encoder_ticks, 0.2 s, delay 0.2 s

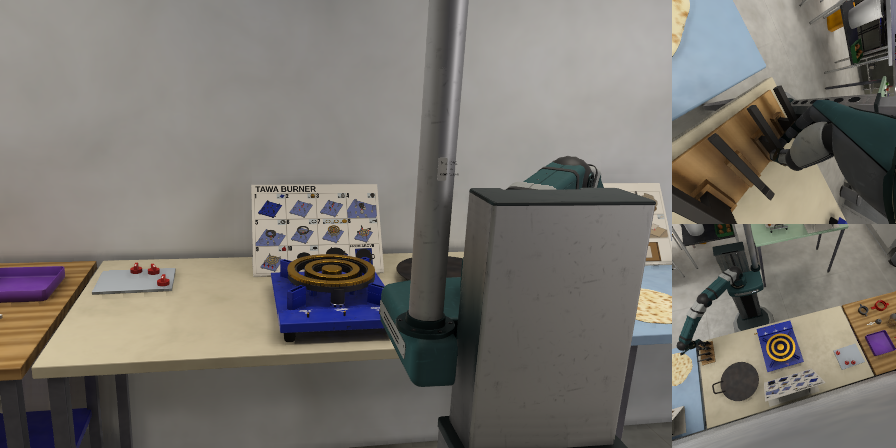R joints 45 74 44 87 123, 495 -404 884, 32 39 -86, -94 -1 -35, 0, tips 15 37 124, 16 58 125, 6 44 71. Torso joints 708. Base. Camera -855 432 1464, 96 -14 -26, -14 -99 3
2558,2894,2551,3037,3450,0,15,37,124,16,58,125,6,44,71,708,0,0,2048

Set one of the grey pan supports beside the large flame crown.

2559,2888,2556,3038,3449,0,16,52,119,19,43,120,6,44,66,708,0,0,2048
